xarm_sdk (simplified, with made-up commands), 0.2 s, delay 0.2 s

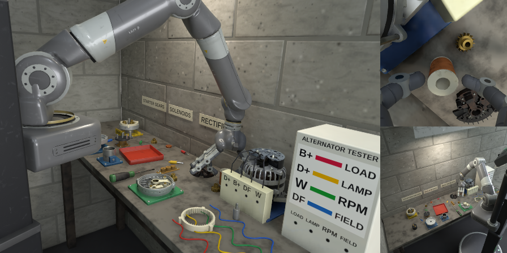R 565 -268 45, -3 5 -100, -51 86 6, 56, tips 0 -41 164, 30 122 159, 0 38 166, -30 122 159. Base. Camera -317 -646 472, 82 51 -26, 53 -84 5
arm.set_servo_cartesian([565.1, -267.7, 44.8, 176.8, -0.1, -149.0])
arm.set_gripper_position(310)
arm.move_thumb(0.0, -40.5, 163.9)
arm.move_index(30.3, 122.1, 159.4)
arm.move_middle(0.0, 38.4, 165.9)
arm.move_ring(-30.3, 122.1, 159.4)
base.move(0.0, 0.0, 0.0)

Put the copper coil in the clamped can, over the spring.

arm.set_servo_cartesian([565.0, -267.2, 44.5, 177.0, 0.0, -148.9])
arm.set_gripper_position(251)
arm.move_thumb(0.0, -35.5, 157.9)
arm.move_index(30.3, 124.7, 156.8)
arm.move_middle(0.0, 32.3, 159.7)
arm.move_ring(-30.3, 124.7, 156.8)
base.move(-0.1, 0.0, 0.0)
